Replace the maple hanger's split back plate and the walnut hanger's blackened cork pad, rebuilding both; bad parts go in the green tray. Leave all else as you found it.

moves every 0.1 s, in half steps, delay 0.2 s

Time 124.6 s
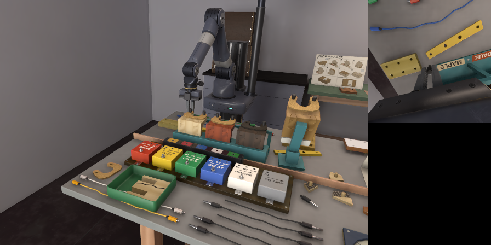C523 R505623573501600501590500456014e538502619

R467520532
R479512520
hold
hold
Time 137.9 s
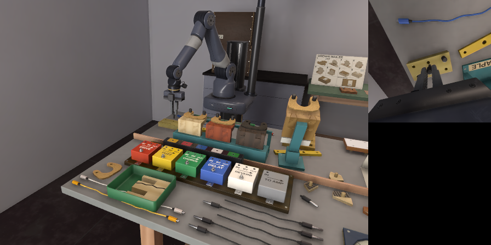C523 R486629587499600499590500457014e527505623

hold
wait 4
R502500499
hold
hold
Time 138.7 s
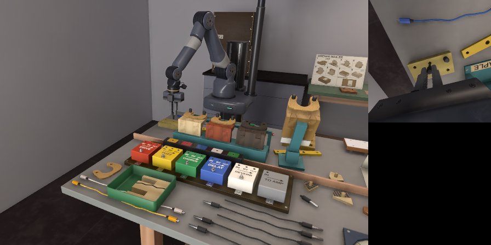C523 R485629587499600499590500457014e526505623

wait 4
R501508502
R501516502
R501522502
R501524502
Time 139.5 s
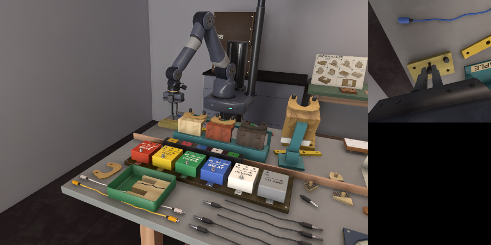C523 R485631587499600499590500457014e526506622

R501524502
R501522502
R501520502
R501514502
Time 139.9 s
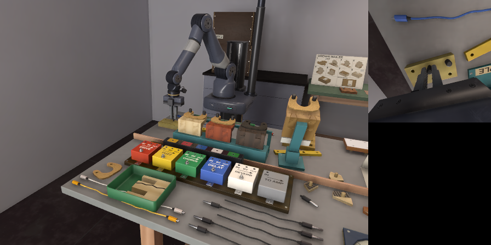C523 R485636587499600499590500457014e523508620

R501506502
R501506502
hold
hold
R500500500
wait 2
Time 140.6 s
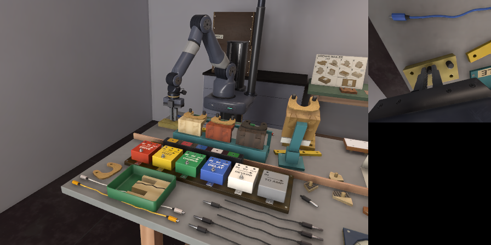C523 R485638587499600499590500457014e522509620

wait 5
R501500502500500500510
hold
hold
R500498500
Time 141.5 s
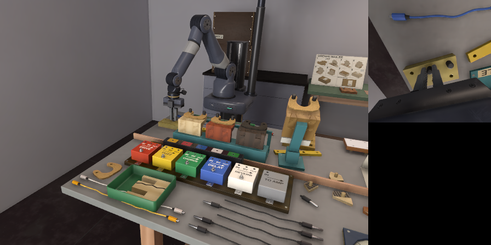C523 R485638587499600499590500457020e522509620

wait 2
R501498502
R501488502
R503476501
R513462494500502500500
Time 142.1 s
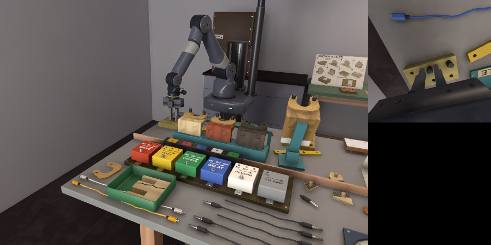C523 R485637587499600499590500457024e522509620

R525452481500502500518
R546450461500502500500
R564456447500502500500
R574458439500504500500
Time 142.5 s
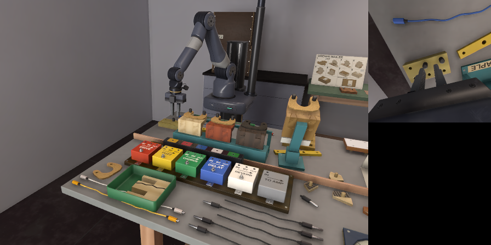C523 R491627582499600499590500456033e530504622

R578458438
R576458438499504498500
R576458437499504498500
R576456437499504498500
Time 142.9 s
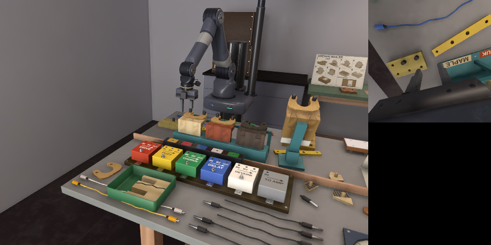C523 R505619570499600499589501454042e539501620

R576458437499504498500
R574460437500504500500
R576458437500504500500
R576458437
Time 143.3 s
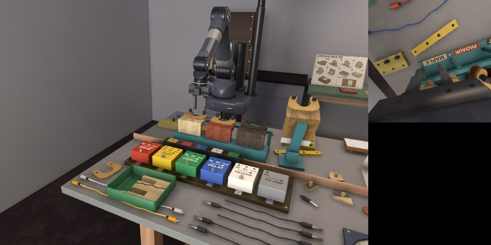C523 R524609554499600499587501451042e550499617

R574460437501504497500
R578470436
R578482436499504498500
R583490432
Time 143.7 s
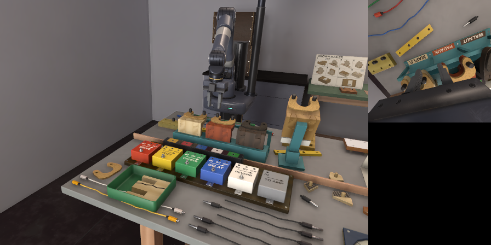C523 R541601540499600500586501448042e557501612

R581496433500504500500
R581498433500504500500
R575500435499504498500
R564512445
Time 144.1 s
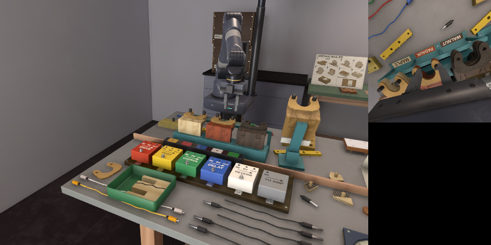C523 R559600524499600500584501446042e564507602

R548524461499502498500
R530526477
R515520489
R503508497
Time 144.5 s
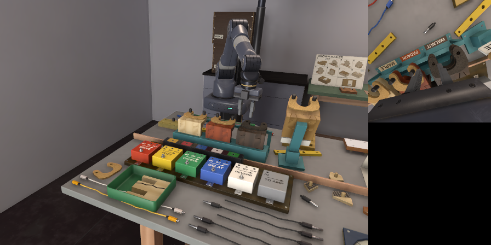C523 R570603515500600500583500444042e568514595

hold
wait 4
R497498505
hold
hold
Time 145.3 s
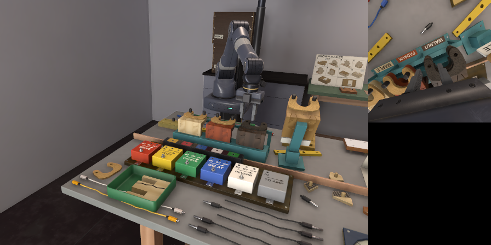C523 R571606514500600500583500444042e569516593

hold
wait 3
R499502503502500499500
R499506503504500499500
R498512501506500498500
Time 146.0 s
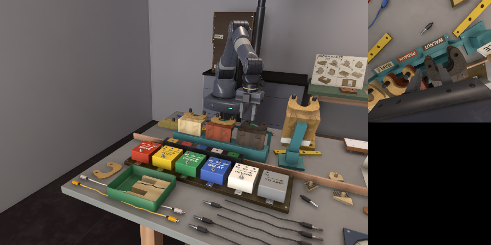C523 R571606514500600500583500444042e569515593

R500514500505498496500
R500514500503498497500
R498510501502500499500
R499504503
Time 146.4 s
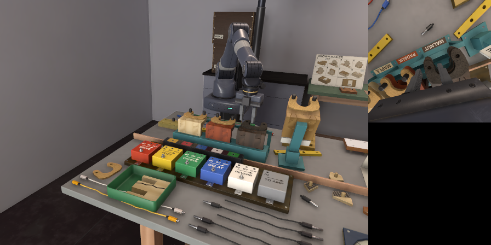C523 R571609514502600504583500445042e568518591

hold
R499498504500500500478
R499498503
hold
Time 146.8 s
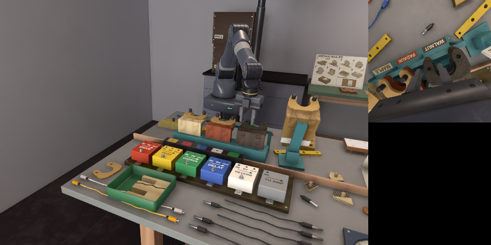C523 R571610513502600505583501445042e568519589

hold
hold
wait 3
R499502504496500501500
R499506504492500503500
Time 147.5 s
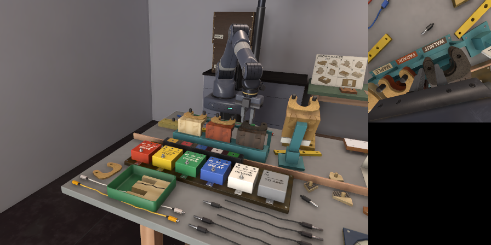C523 R571610513502600505583501445028e568520589

R499508504493500504500
R499506503
R499506503498500501500
hold
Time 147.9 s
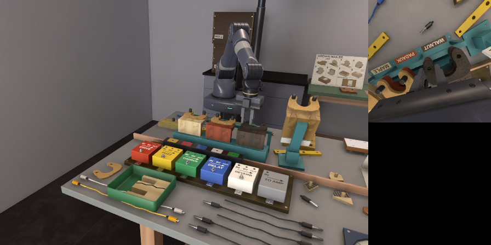C523 R571611514500600501583501445028e569518591

hold
R499496503
R499484503
R499458503
R499438503
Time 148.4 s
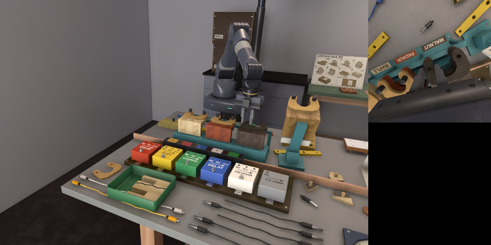C523 R571610513500600500583500445028e569517591

R499436503
R499444503
R499460503
R499474503
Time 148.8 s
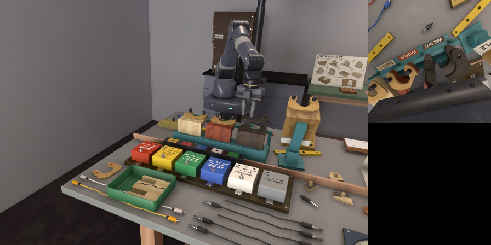C523 R571599513500600500583500445028e569514595

R499488503
hold
hold
hold
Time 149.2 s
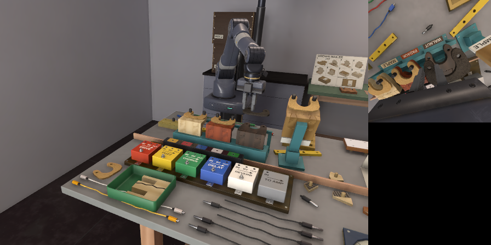C523 R571594513500600500583500445028e569513595

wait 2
B500497500
B498490500
B496479501
R497496505 B494468501
B493459502
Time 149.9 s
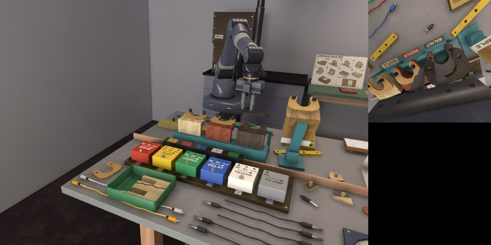C523 R568594516500600501583501445028e565513598

B491451502
B490445502
B489439502
B489435503
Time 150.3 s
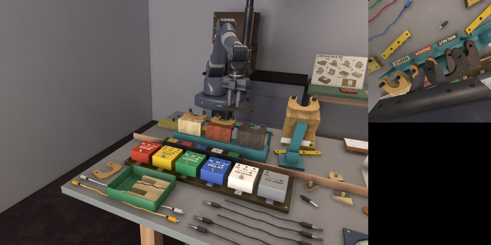C523 R552594529500600500584500445028e549513611

B489435503
B489437502
B489439502
B489442502
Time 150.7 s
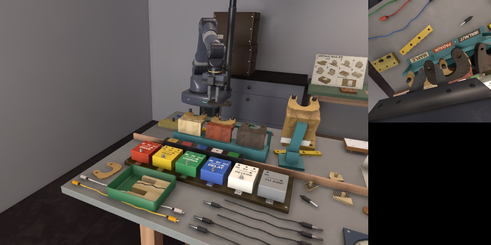C523 R530594547500600500584500446028e527513629

B491450502
B493457502
B494467501
B496477501
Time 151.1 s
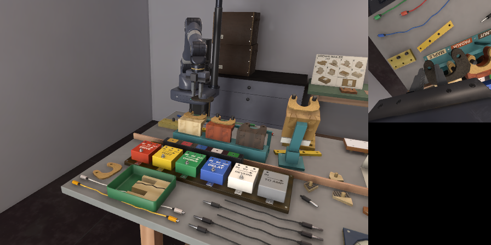C523 R513594561500600500584500446028e509513643

B498489500
B500495503
B503492511
B507483523
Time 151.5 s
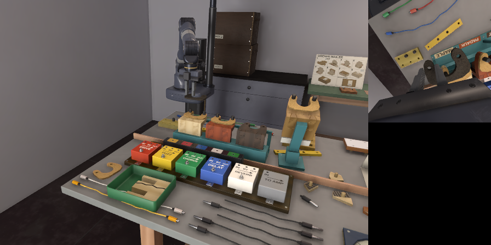C523 R508594565500600500585500447028e504513647

B512472535
B515464545
B519458555
B522453563
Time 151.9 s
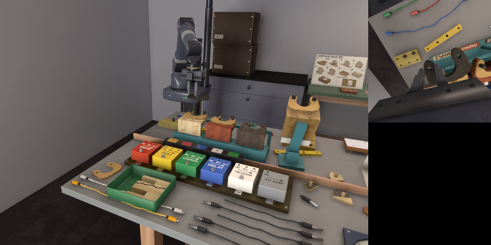C523 R512594566500600500589500455028e500513647

B524447571
B526444575
B527442577
B527444575
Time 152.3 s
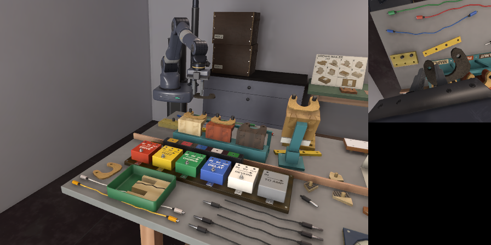C523 R519594570500600500596500472028e494513648

B526444575
B525446573
B523451567
B520457557
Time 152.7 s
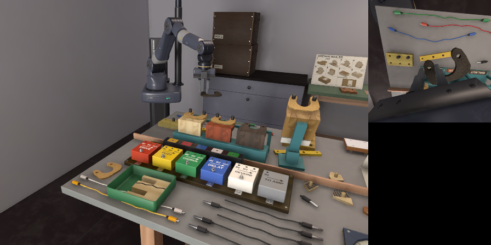C523 R527594576500600500600500495028e484513646

B516463549
B513470540
B509478529
B505487517
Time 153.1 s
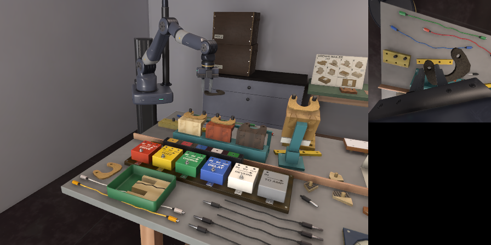C523 R531594582500600500599500513028e476513643

B502496505
B504497500
B509493499
B515487500
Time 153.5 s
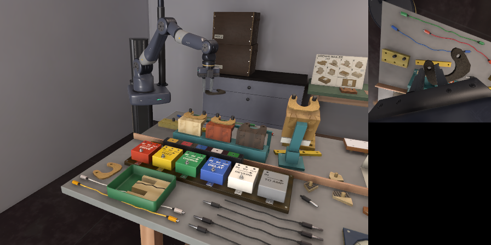C523 R532594583500600500599500516028e475513642

B520482499
B526478499
B530475500
B535470500
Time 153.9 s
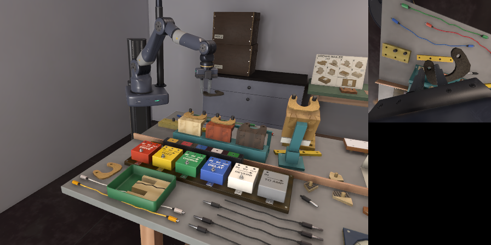C523 R527594573500600500599500516028e470513631

B539467499
B542464499
B545462499
B549458499
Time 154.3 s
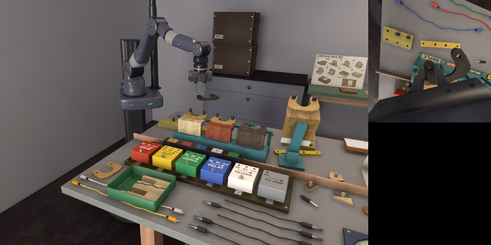C523 R517594553500600500599500515028e460513611

B551457499
B553455499
B555454499
B554454499
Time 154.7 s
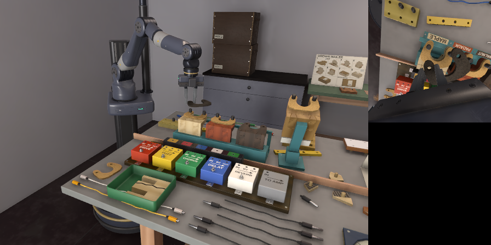C523 R506594530500600500599500515028e451513592

B555453499
B554454499
B553456499
B552456499
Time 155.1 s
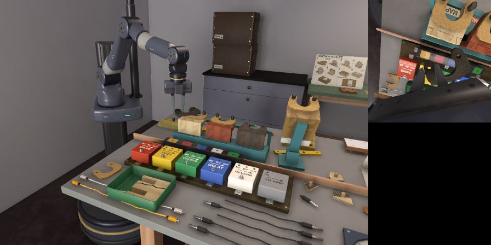C523 R490594497500600500599500515028e433513557

B549458499
B546461499
B543463500
B539467500
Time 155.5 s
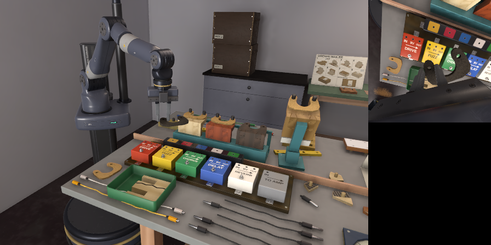C523 R478594474500600500599500515028e423513537

B536470499
B531474499
B526478500
B521482500
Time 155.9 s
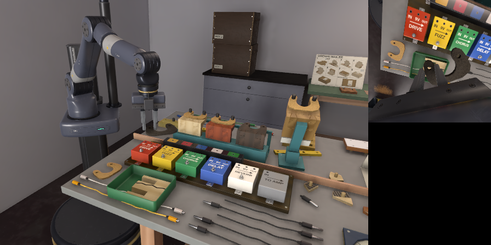C523 R468594452500600500599500514028e411513512

B516486499
B511491499
B505496500
hold
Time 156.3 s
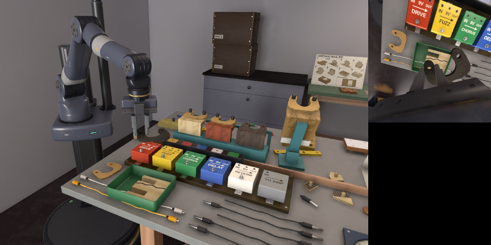C523 R463594444500600500599500514028e407513504

hold
hold
hold
hold
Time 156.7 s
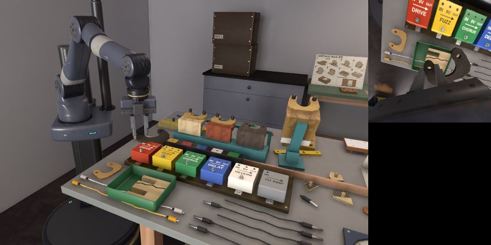C523 R463594444500600500599500514028e407513503

hold
R495508497500496500500
R495522491500492500500
R492544484500488500500
R490562476500482500500
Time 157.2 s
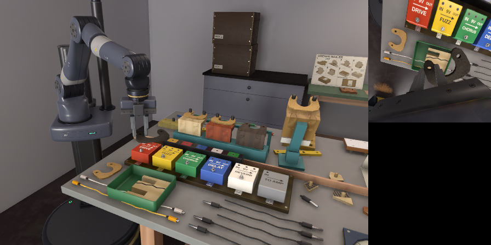C523 R463595443500600500599500516028e407513503

R487578468500476500500
R488586464497472499500
R489588466497472499500
R487586468500476500500
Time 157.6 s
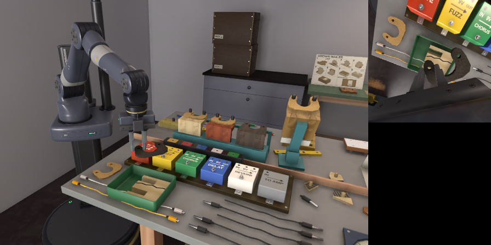C523 R461611437499600500595501531028e410522495

R490576476500482500500
R493566485500488500500
R496550495
R496540501
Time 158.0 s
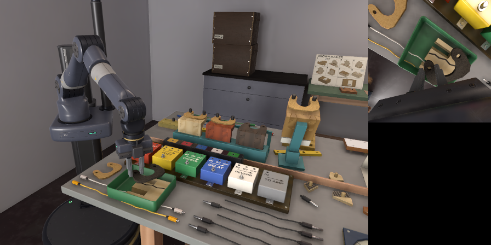C523 R459629431499600500589501546028e412532489

R496526501
R497518503
R498508501
hold
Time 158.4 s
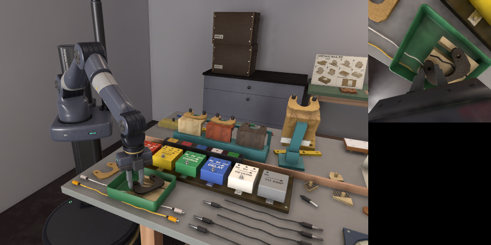C523 R459637430499600500588501548028e414535487

hold
hold
R497498503498500501510
hold
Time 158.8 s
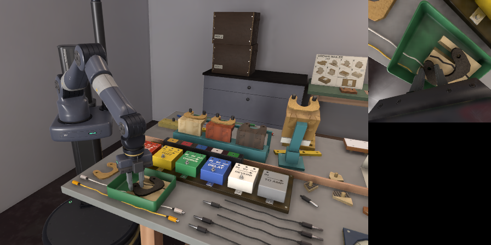C523 R459638430499600500588501547028e414536487

hold
hold
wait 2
R498486501
R496472501
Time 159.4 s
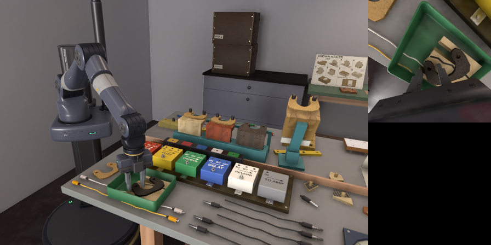C523 R459638430498600499588502548038e414535487

R488462508499498498500
R474462517501494497505
R454468532502490499500
R435480545500488500500
